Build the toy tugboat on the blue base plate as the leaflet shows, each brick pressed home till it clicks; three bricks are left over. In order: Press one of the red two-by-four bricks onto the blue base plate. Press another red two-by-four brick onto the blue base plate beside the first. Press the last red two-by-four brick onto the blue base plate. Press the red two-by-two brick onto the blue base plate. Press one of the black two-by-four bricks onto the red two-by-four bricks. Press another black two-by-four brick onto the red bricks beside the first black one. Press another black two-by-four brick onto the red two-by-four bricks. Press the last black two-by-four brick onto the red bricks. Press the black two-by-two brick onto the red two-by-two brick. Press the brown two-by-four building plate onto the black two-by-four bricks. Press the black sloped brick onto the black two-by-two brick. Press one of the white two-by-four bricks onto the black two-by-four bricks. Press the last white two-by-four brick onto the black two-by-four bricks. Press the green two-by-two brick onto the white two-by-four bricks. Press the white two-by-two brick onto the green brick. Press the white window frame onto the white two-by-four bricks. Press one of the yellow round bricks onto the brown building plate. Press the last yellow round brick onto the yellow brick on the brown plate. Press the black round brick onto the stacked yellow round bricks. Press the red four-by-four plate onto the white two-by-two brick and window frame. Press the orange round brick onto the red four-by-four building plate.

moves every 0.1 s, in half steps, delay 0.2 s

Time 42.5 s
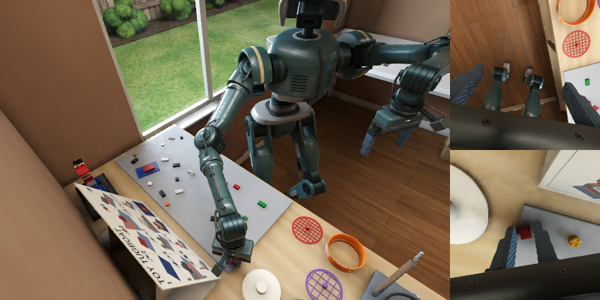C543 R498697328500600500403500526016e482635401 L608626378501600499404500472110e662580430

R502496499
R502480499
R495464504
R475466525501506502500
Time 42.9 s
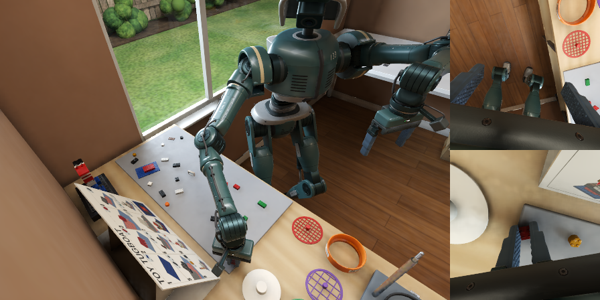C543 R498697328500600500403500526015e482635401 L608626378501600499404500472110e662580430

R451476550503512501500e433484541
R428484570502518499500
R414488585502520499500
R410490591503520501500
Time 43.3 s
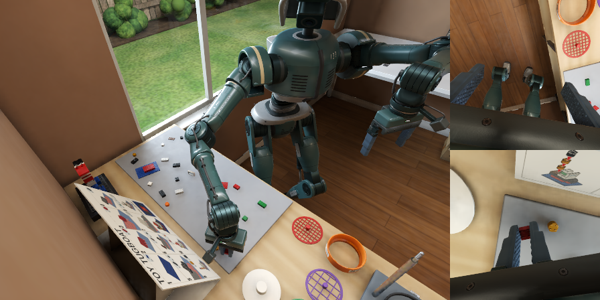C543 R491690335499600500405499531015e474632406 L608626378500600499404500472110e662580430

R408492591504522501500
R406494592504522499500
R408494591504522499500
R409494593503522501500
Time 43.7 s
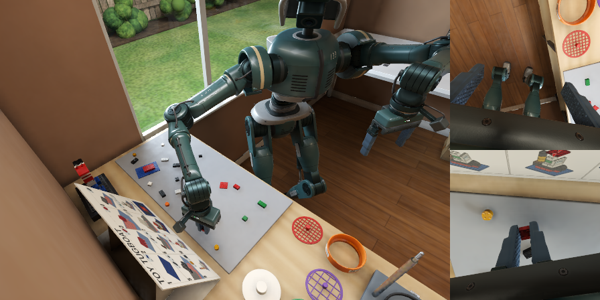C543 R472688354499600502411498546015e455625423 L608626378500600499404500472110e662580430

R410496591503520501500
R408498591504520499500
R408498591504522499500e494412546
R408498591503522501500
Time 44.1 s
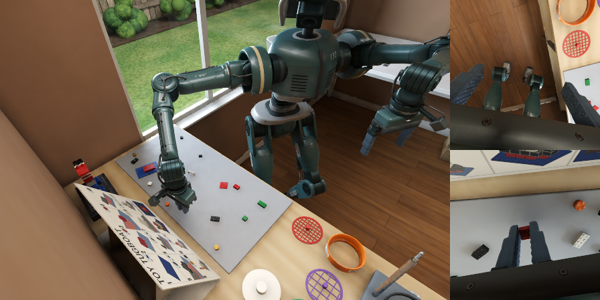C543 R453688374499600503419497559015e445604438 L608626378500600499404500472110e662580430

R410500591503520501500
R408502591504520501500
R410504591504522499500
R408504591502522499500
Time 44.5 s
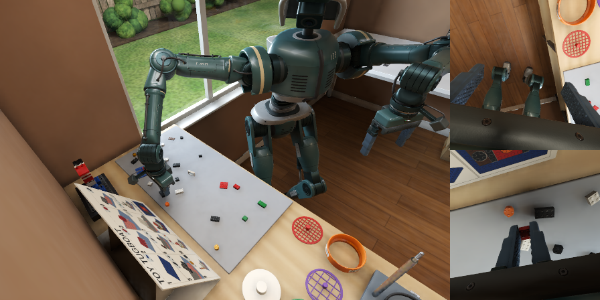C543 R433688394500600505430496571015e444587447 L608626378500600499404500472110e662580430

R408506591503522501500
R410510591503520501500
R414516585503520501500
R429518572502518499500
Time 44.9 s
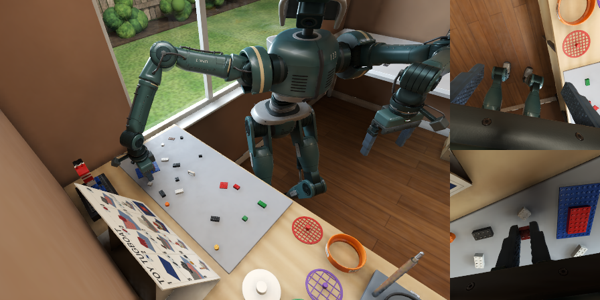C543 R413689413501600507442495581015e445583453 L608626378500600499404500472110e662580430

R448520553502512499500
R471512528503506501500
hold
hold
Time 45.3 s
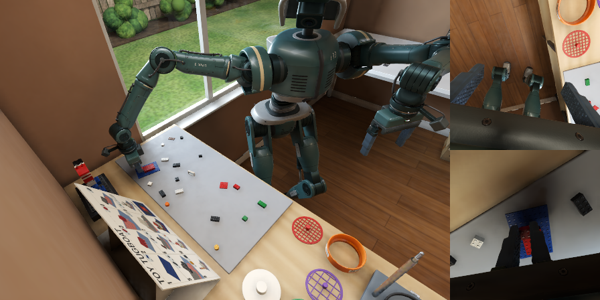C543 R400693427503600508451494587015e443587455 L608626378500600499404500472110e662580430

hold
R500502500
hold
hold
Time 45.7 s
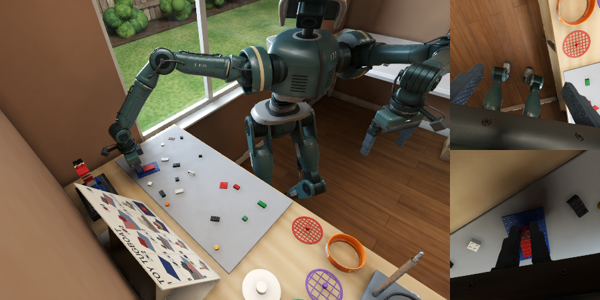C543 R399693427502600509452493587015e443588455 L608626378501600499404500472110e662580430

hold
R502512499
R502522499499500498500
R500520500
R500512500
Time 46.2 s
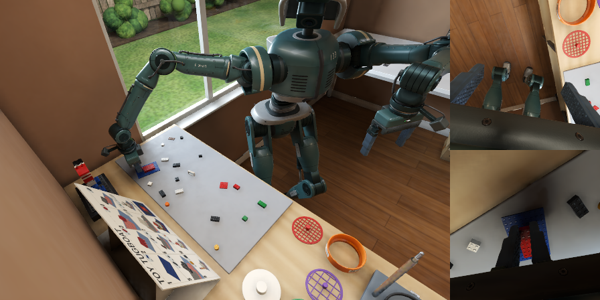C543 R399694427502600509452493587015e443588455 L608626378500600499404500472110e662580430

R503506501
R508502504
R506502504
R499502504
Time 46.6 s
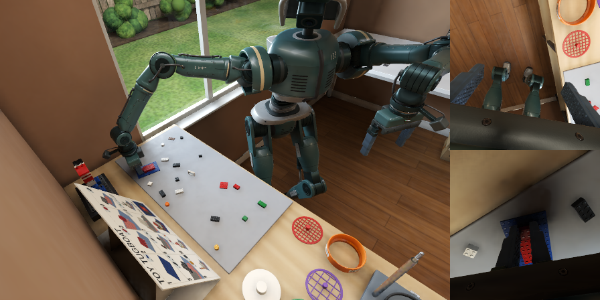C543 R400697427503600508452494587015e443590454 L608626378500600499404500472110e662580430

R497504505496500501500
R499504504491500503500
R499502503489500504500
R500504500489500504500
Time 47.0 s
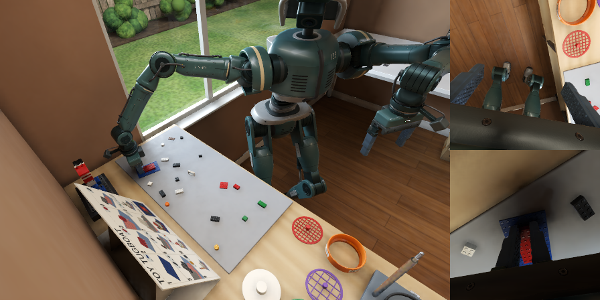C543 R400697428503600507452495588015e443590455 L608626378500600499404500472110e662580430

R502508499e497502518
R502514499e497510509
R504522499
R506526498
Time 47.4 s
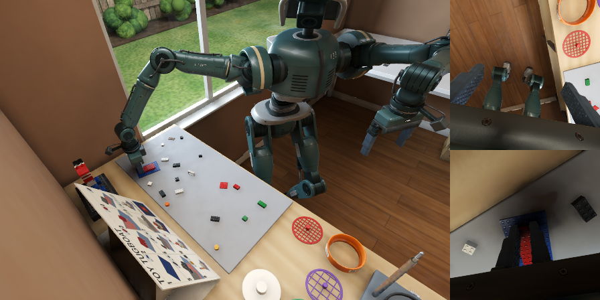C543 R400697428500600499452500588015e443588458 L608626378500600499404500472110e662580430

R506528498
hold
hold
R504514499
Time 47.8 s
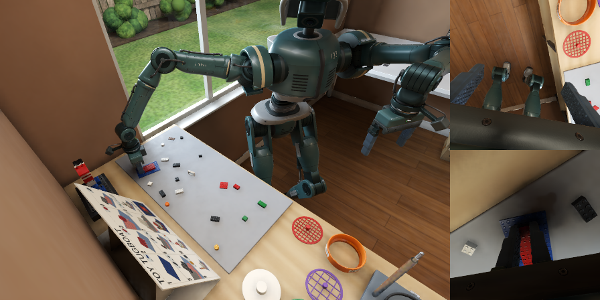C543 R400697428499600499452500588015e442589459 L609627378500600499404500472110e662580430

R500504500500500500510
R500500500500500500506
hold
hold
R500498500
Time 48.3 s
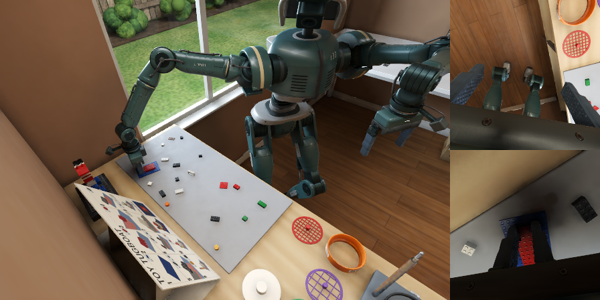C543 R400697428499600499452500588021e443588459 L608627378501600499404500472110e662580430

R500486500
R503472495
R522468476499496498500
R543472452499494498521
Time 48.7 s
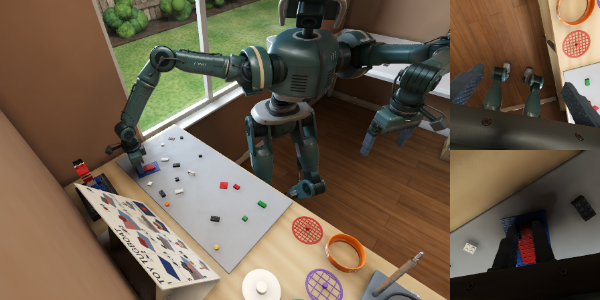C543 R400694428499600499452500588021e443586460 L608626378501600499404500472110e662580430

R565480428502490499500
R579488413502488499500
R586502404500488500500
R581512408500488500500
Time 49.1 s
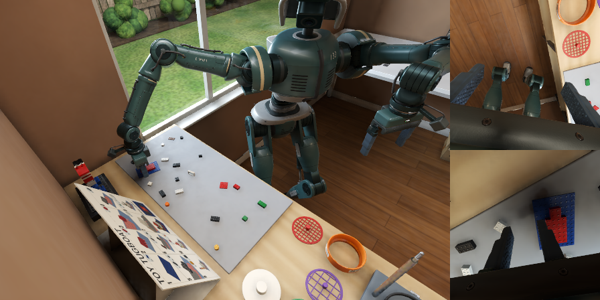C543 R410690416500600500447500585039e444582459 L608626378501600499404500472110e662580430

R568520425500490500500
R550522446500492500500
R526514470
hold
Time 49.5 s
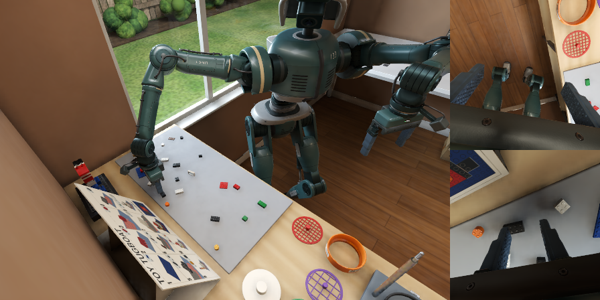C543 R427693398500600500440500580042e444586449 L608626378501600499404500472110e662580430

hold
R500500500
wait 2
R501514502
R501524502
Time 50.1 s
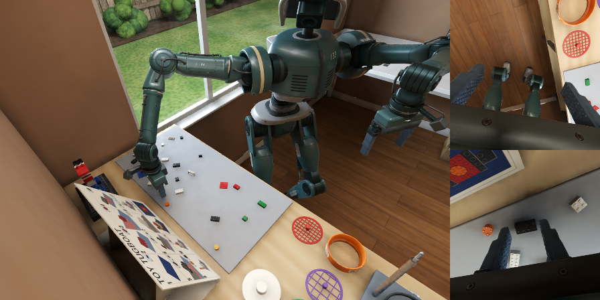C543 R428693396500600500440500580042e444587449 L608626378501600499404500472110e662580430

R501524502
R500514500500502500460
R500506500500502500460
R500502500500500500460
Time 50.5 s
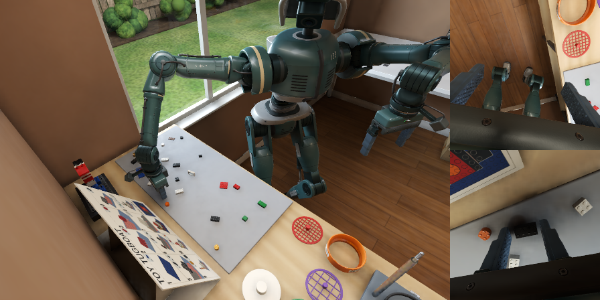C543 R428697397500600500440500580042e444589448 L608626378501600499404500472110e662580430

hold
R501496502
R501480502
R497464505
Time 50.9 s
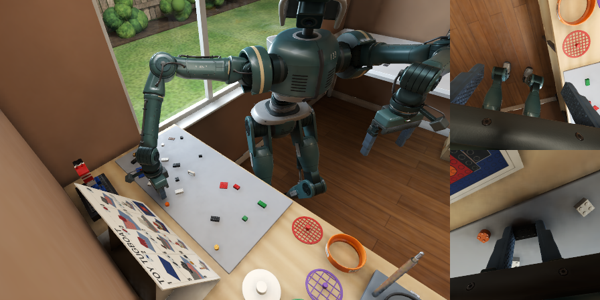C543 R428698397500600500440500580031e444590447 L608626378500600499404500472110e662580430

R488462527499504498500
R474468557498506494500
R462476588498510492500
R455484607498512492500
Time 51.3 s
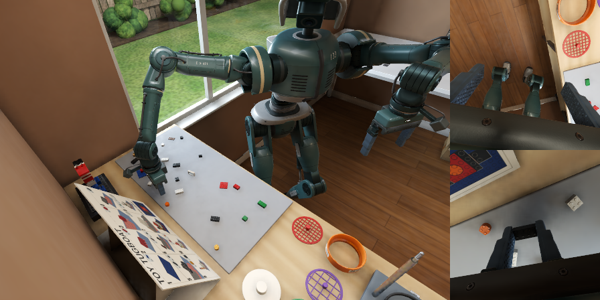C543 R427692399500600500441500581031e444585450 L608626378500600499404500472110e662580430

R453496614499512492500
R452508610499510492500
R460516591498510492500
R472520568499508496500
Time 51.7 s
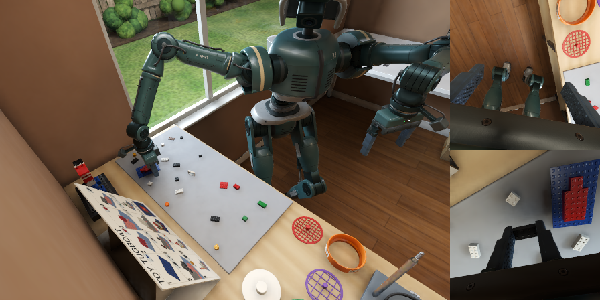C543 R419689420506600498448505585031e445578462 L608626378500600499404500472110e662580430

R485514537
hold
hold
R500500500
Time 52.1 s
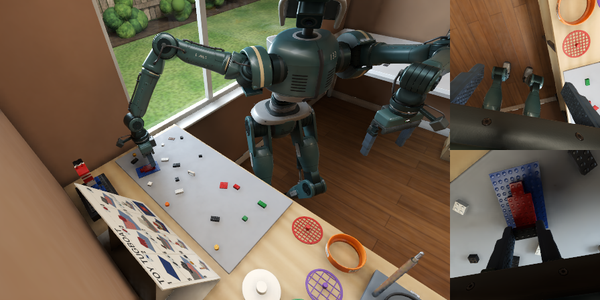C543 R412692435509600496452508588031e445581469 L608626378500600499404500472110e662580430

R500500500499500498500
hold
hold
R500506500
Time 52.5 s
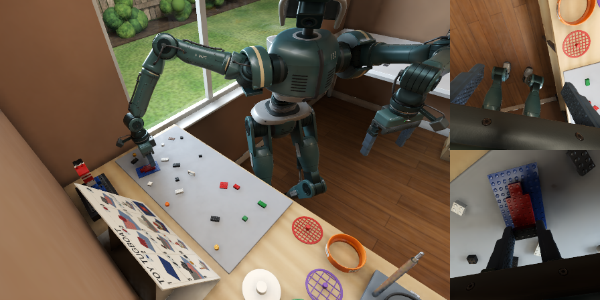C543 R412692435509599496452508588031e445581469 L608626378501600499404500472110e662580430

R500512500
R500512500
R502510499
R505504503
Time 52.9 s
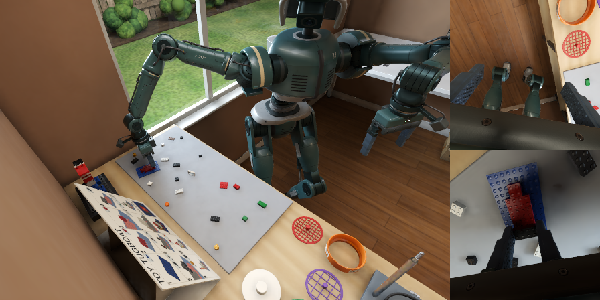C543 R412693435510599496452508588031e444582469 L608626378501600499404500472110e662580430

R507502502
hold
R504502499503500501500
R503504497504500505500
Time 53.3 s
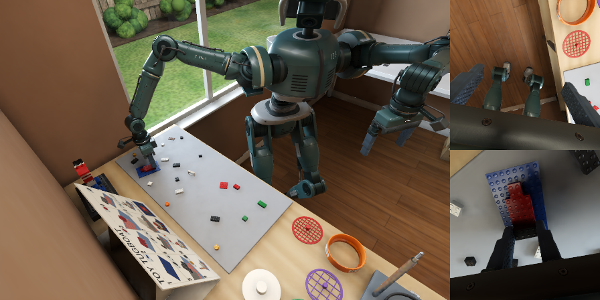C543 R413694435510599496452508588031e444582469 L608626378500600499404500472110e662580430

R503504497503500509500
R501504497502500512500
R502504499501500510500
R502508499504498505500
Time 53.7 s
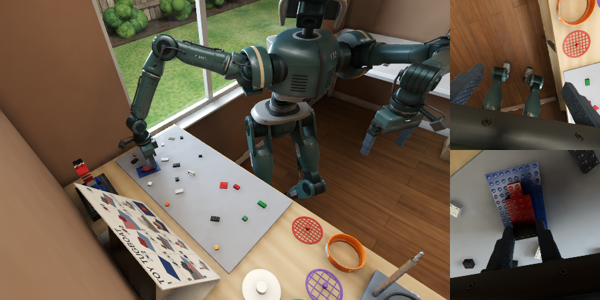C543 R413695435505600498452504588031e445581467 L608626378500600499404500472110e662580430

R502514499504498499500
R504520499
R504526499
hold
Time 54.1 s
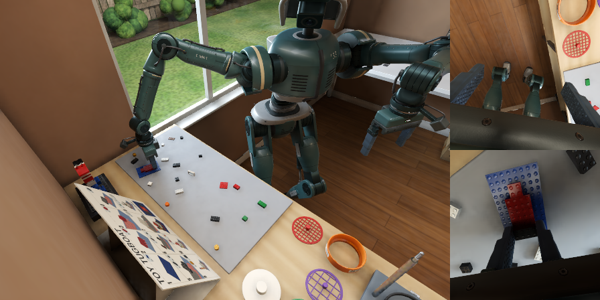C543 R413695435501600500452500588031e445579465 L609626378500600499404500472110e662580430

hold
hold
hold
R502514499
R500504500500500500510
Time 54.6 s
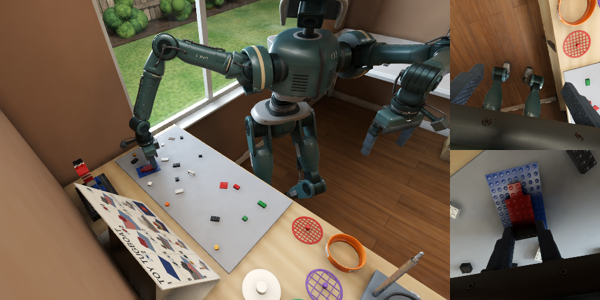C543 R413695435501600500452500588031e445580465 L609627378500600499404500472110e662580430

R500502500500500500506
hold
hold
R500496500
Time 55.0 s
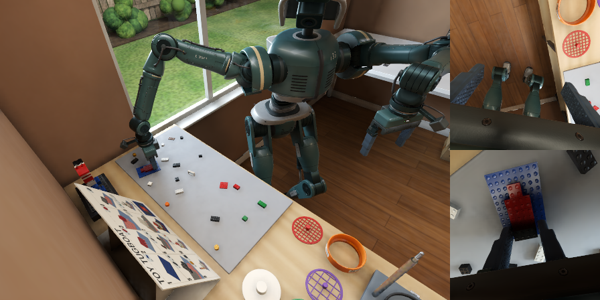C543 R413695435501600500452500588037e445579465 L608626378501600499404500472110e662580430

R500484500498500501500
R503472497
R524470477498492501500
R548478453500482500505
R569486429500474500500
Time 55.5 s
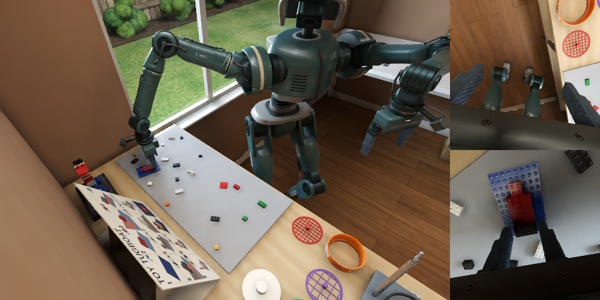C543 R413692435500600499452501588037e446577466 L608626378501600499404500472110e662580430

R584492416500468500500
R593496411500466500500
R593498411500466500500e505500444
R591502411500466500500
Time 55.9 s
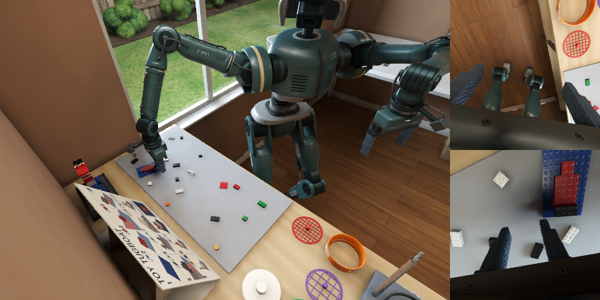C543 R427688422500600499437501578042e448572460 L608626378501600499404500472110e662580430

R590504409500466500500
R590504409499466498500
R592504409499466498500
R592508409500466500500
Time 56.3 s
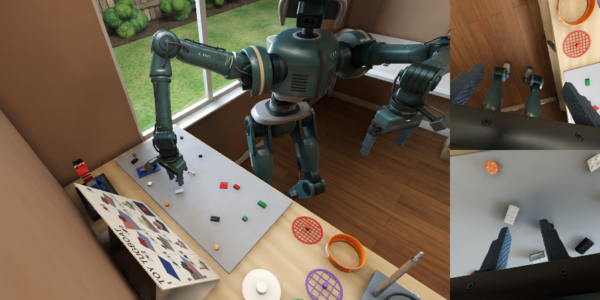C543 R446688402500600500419500559042e448575449 L608626378501600499404500472110e662580430

R590510407500466500500
R590514407500464500500
R587516412497466499500
R575516427497472499500
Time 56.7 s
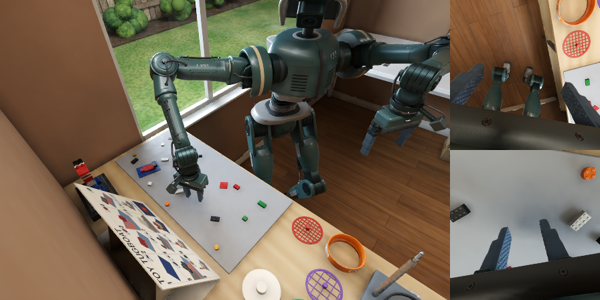C543 R466690383500600500407500537042e445592441 L608626378501600499404500472110e662580430

R556516446500480500500
R530510471500488500500
R510504491
hold
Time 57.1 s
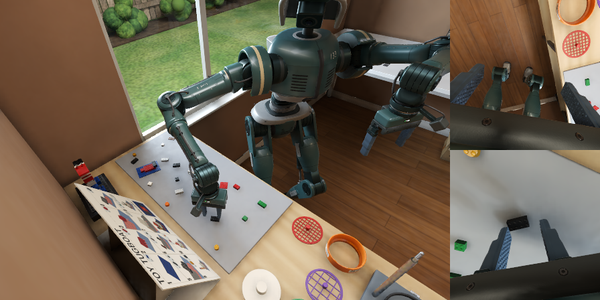C543 R481693367500600500401500517042e449621433 L608626378501600499404500472110e662580430

hold
hold
R501514502
R499524503
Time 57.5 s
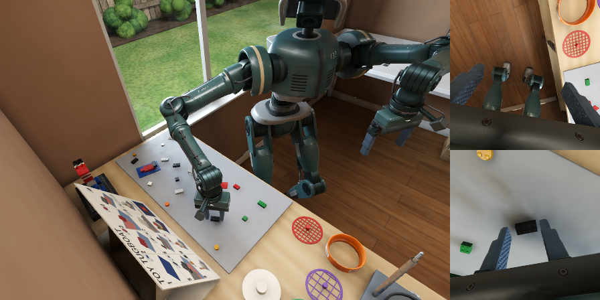C543 R483693366500600500401500515042e450623432 L608626378501600499404500472110e662580430

R498524501
R498514501500502500460
R500506500500502500460
R500502500500500500460
